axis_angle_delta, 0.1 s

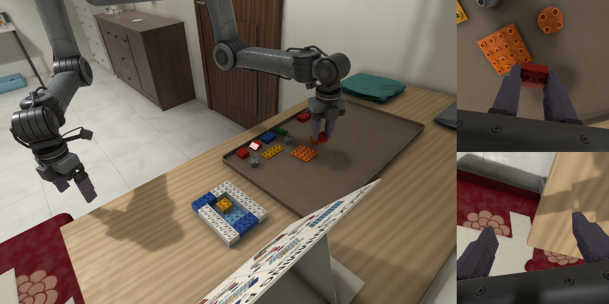R 483 -180 78, 0 0 -100, 50 87 -1, 94. L 363 530 80, 0 0 -100, -3 100 0, 30. Base. Camera 1018 210 560, -79 3 -61, 10 99 -7

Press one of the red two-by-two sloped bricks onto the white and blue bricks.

right position: 0.0 0.0 0.0
left position: 4.7 -2.5 0.0; rotation: 0.00 0.00 1.00 19.5; gripper: 2.2
